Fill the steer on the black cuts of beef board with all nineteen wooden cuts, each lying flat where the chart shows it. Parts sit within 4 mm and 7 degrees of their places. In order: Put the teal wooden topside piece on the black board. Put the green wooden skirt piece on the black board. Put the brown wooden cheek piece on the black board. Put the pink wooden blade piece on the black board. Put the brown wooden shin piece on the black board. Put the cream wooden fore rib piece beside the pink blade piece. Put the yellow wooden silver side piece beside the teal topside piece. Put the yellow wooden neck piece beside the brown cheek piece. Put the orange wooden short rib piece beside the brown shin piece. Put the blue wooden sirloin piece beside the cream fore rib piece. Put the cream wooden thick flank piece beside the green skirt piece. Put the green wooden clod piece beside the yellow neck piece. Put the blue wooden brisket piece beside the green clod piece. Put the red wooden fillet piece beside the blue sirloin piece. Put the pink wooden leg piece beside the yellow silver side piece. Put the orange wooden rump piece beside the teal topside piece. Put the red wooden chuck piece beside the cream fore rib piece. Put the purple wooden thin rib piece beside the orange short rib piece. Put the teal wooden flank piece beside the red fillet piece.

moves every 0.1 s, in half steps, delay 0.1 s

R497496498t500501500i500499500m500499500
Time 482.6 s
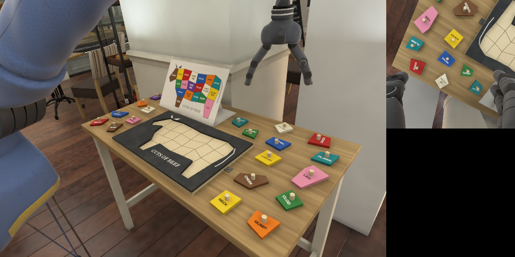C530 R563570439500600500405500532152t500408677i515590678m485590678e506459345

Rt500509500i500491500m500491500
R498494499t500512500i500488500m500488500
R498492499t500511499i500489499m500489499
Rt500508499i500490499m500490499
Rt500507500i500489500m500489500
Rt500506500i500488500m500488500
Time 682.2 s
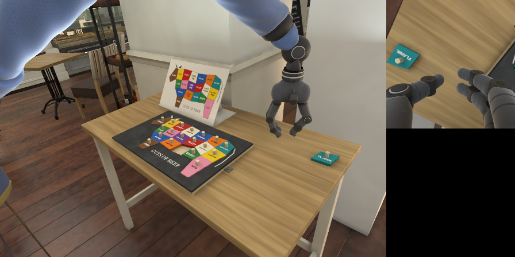C530 R576611424498600500404498530023t500476676i515522679m485522678e485472372

R616500455500510496500
R606504459500510496500
R580524468499508497500
R550540479499506497500
R521540492
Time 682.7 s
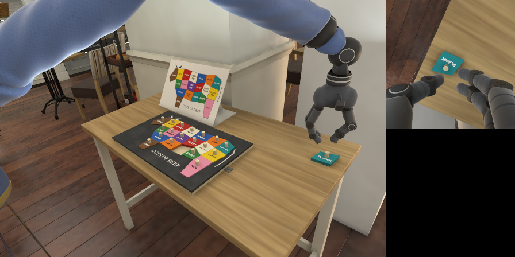C530 R599615415499600500407499536023t500476676i515522679m485522678e492485378

R504526498
R496510500
R497502498
hold
hold
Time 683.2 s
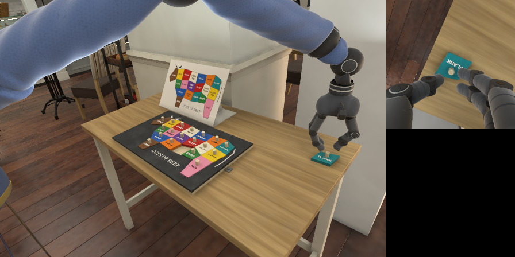C530 R601620414500600500407500537023t500476676i515522679m485522678e494491379

hold
hold
R496496500
R497496501
R497496501
hold
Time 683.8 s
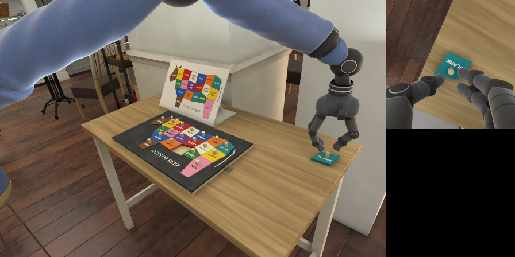C530 R601620415500600500407500537023t500476676i515522679m485522678e494491379

hold
R497502498t500504500i500494499m500496500
R497508498m500495500
R498516496t500504500i500494499m500495500
R498518496t500504500i500495500m500495500
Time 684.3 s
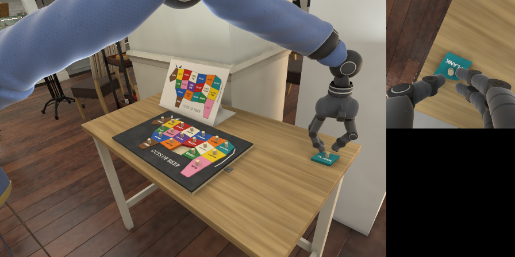C530 R601622415500600500407500537016t500479676i515518678m485519678e494492379

R498516496t500504500i500495500m500495500
R497510498t500504500i500496500m500495500
Rt500504500i500495500m500495500
Rt500499500i500500501m500495500
R497498498i500501500m500495500
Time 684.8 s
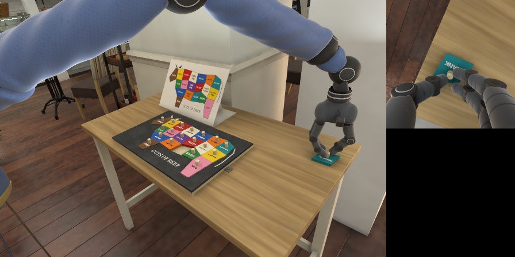C530 R601626415500600500407500537006t500484677i515513679m485512678e495494379

Rt500502500i500498499m500499500
Rt500506499i500495498m500499499
hold
R498488499i500495498m500499499
R498478499i500494498
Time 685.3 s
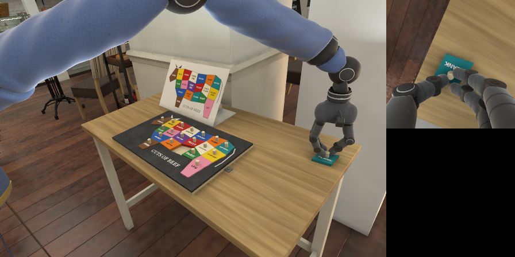C530 R601626415500600500407500537003t500485677i515513678m485509677e495494379

R497466498
R497460498
R498460499
R498470499
hold
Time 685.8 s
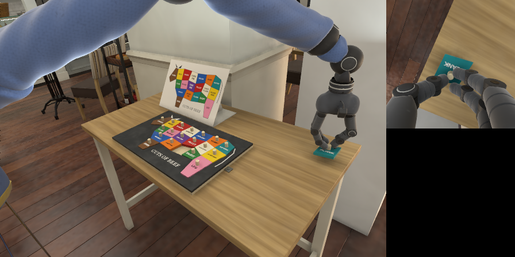C530 R601618415500600500407500537003t500485677i515513678m485508677e493489379

hold
R497496498
hold
hold
R491488499
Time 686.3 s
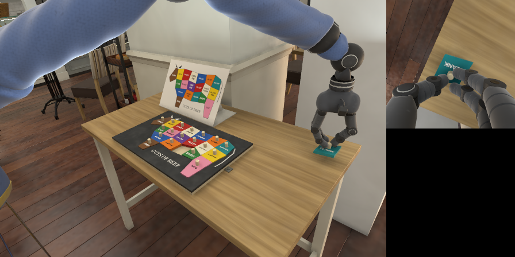C530 R600617415500600500407500537003t500485677i515513678m485508677e493489379

R477480503
R448470509
R417468513
R394474518500502500500
R382486522
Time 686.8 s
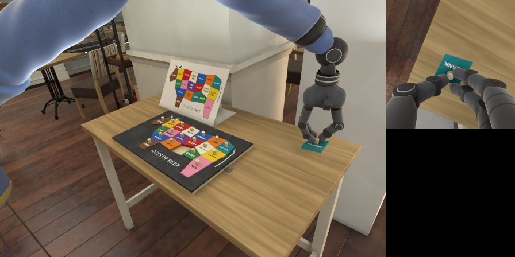C530 R588612417501600500407501537003t500485677i515513678m485508677e489479373

R376494524501502503500
R374498523500502504500
R374498523500502504500e480470474
R375498525e482474480
R375498525501502503500
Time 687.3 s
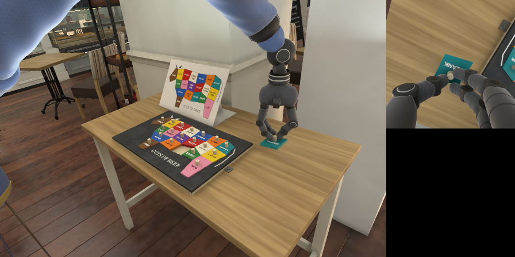C530 R553611424501600500408501539002t500485677i515513678m485508677e479463359

R373498524500502504500
R373498524500502504500
R373498524
R375500525501502503500
R376498524
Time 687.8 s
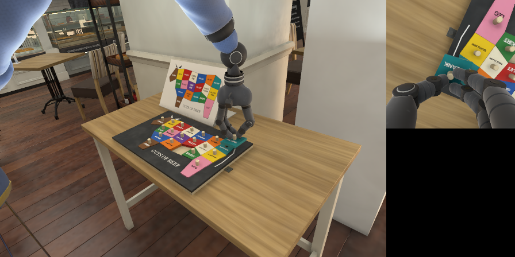C530 R523611430500600500408500540002t500485677i515513678m485508677e475458353

R375498525500502504500
R373498524500502504500e501498503
R378500525
R383500523499502502500
R407502519
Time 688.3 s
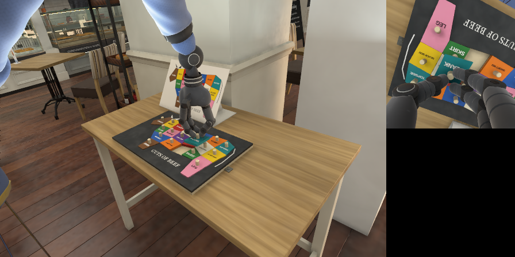C530 R489611437499600499409499542002t500485677i515513678m485508677e473456352

R434508512501502503500
R466522506
R486532501
R496528500
R498518499
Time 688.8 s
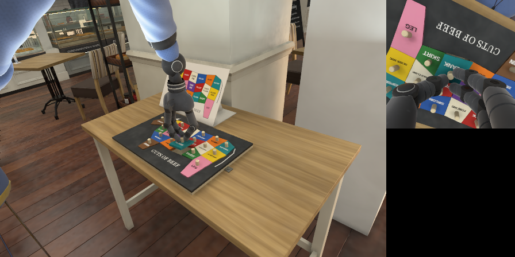C530 R480618439498600499410498543002t500485677i515513678m485508677e477460355

R498506499
hold
hold
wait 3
R499498497
hold
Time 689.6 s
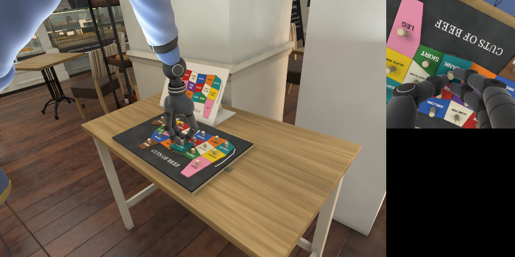C530 R480619439498600499410498543002t500485677i515513678m485508677e477461355

hold
hold
R497500498
R497504498500502500500
R498508499
R498510499
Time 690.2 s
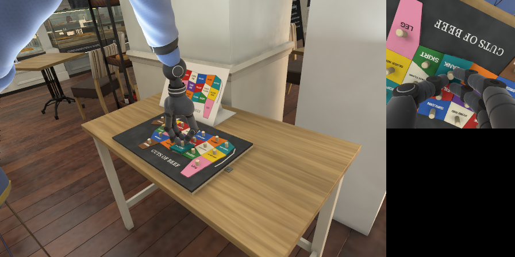C530 R480620439498600499410498544002t500485677i515513678m485508677e478461356

R498510499
R498508499
R498504499
R497502498
hold
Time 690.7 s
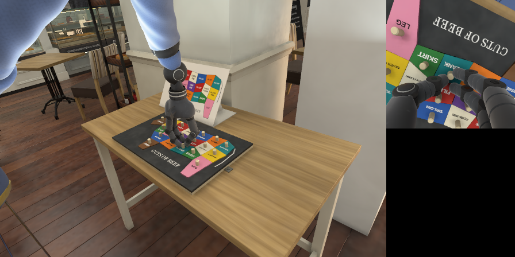C530 R480623439498600499410498544002t500485677i515513678m485508677e479463357

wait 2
Rt500502499i500498499
Rt500499500i500499500
Rt500498500i500502500m500502500
Rt500497500i500503500m500503500
Rt500496500i500504500m500505500
Rt500493500i500508500m500510501
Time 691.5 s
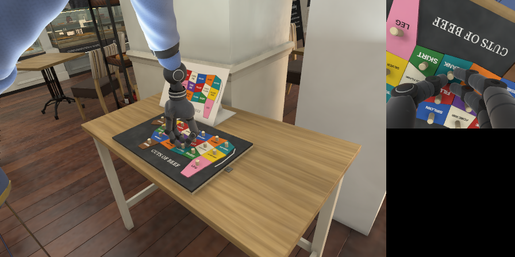C530 R480623439498600499410498544006t500483677i515514679m485510677e479463357

Rm500510501
Rm500508501
hold
Rm500502500
R499492497
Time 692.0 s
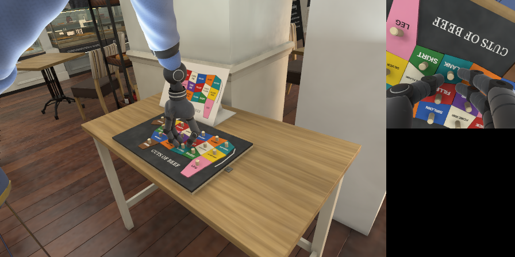C530 R480623439498600499410498544022t500476677i515522679m485521678e479463357

R499482497m500501500
R498466499
R497450498
R498446499
R498452499
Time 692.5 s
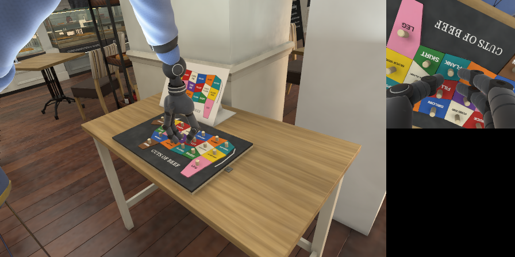C530 R480617439498600499410498544023t500476677i515522679m485522678e476460354

R498468499
hold
hold
R498498499
hold
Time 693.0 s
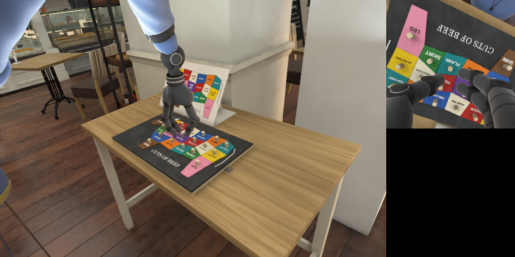C530 R480610439498600499410498544023t500476677i515522679m485522678e473456352

R498486499t500492500i500508500m500508500
R498468499t500484500i500516500m500517500e487484495
R501444491t500481500i500519500m500519500e472470481
R502420478m500514500e457460463
R510416457e450458444
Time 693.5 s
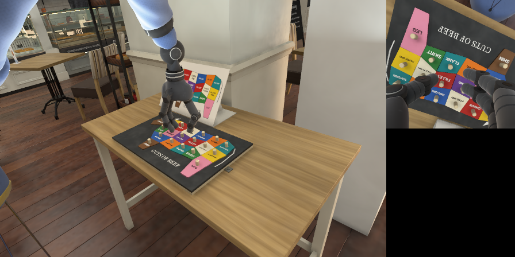C530 R480605439498600499410498544050t500463677i515535679m485535678e470452350

R518430434501500498500e447462433
R525456415e453472430
R529480405501500498500e461484432
R528494407e478508428
R525498415e499540416
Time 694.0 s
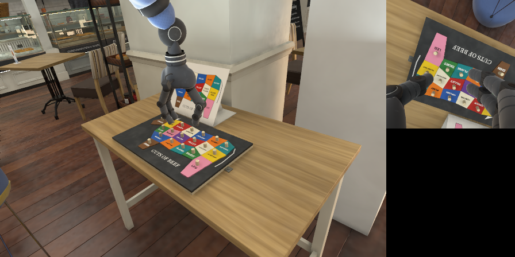C530 R485590422499600501410499544064t500456677i515542679m485542678e455443332

R517498436498500499500e514554422
R509498461e519544453
R503498483e516526481
hold
hold
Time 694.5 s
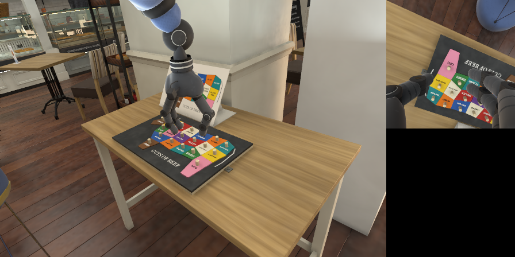C530 R490590407499600501410499543064t500456677i515542679m485542678e455452314

hold
hold
hold
hold
R498498503
hold
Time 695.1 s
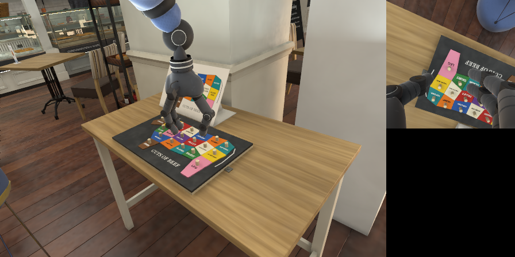C530 R490590407500600500410500544064t500456677i515542679m485542678e456452314

hold
hold
hold
hold
hold
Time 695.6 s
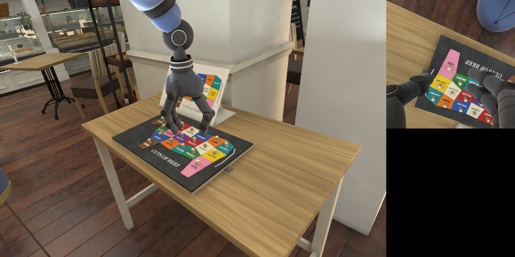C530 R490590408500600500410500543064t500456677i515542679m485542678e456452315

hold
hold
hold
hold
hold
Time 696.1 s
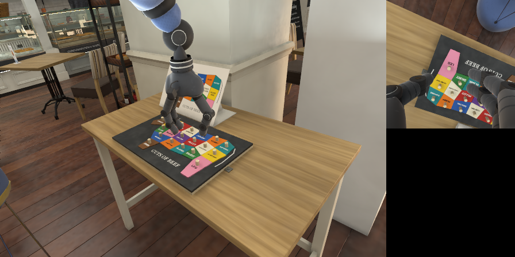C530 R490590408500600500410500543064t500456677i515542679m485542678e456452315

done
